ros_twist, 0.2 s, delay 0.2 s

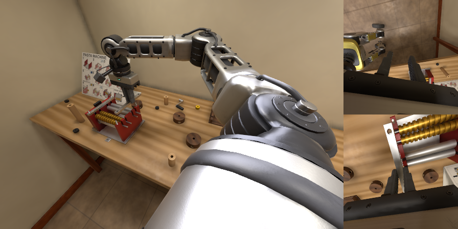R 498 -291 1029, 0 -1 -100, 98 21 0, 13. L 360 215 1267, 0 0 -100, 98 -17 0, 37. Base. Head -52 42. Camera 91 -66 1323, 45 -59 -67, -79 -61 0

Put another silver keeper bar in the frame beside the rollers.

right_twist: {linear: {x: 0.003, y: 0.008, z: -0.053}, angular: {x: -0.01, y: 0.00, z: 0.02}}
right_gripper: {position: 0.000}
left_twist: {linear: {x: 0.000, y: 0.000, z: 0.000}, angular: {x: 0.00, y: 0.00, z: 0.00}}
left_gripper: {position: 0.037}
cmd_vel: {linear: {x: 0.000, y: 0.000}, angular: {z: 0.00}}
head: {pan: 0.00, tilt: 0.00}
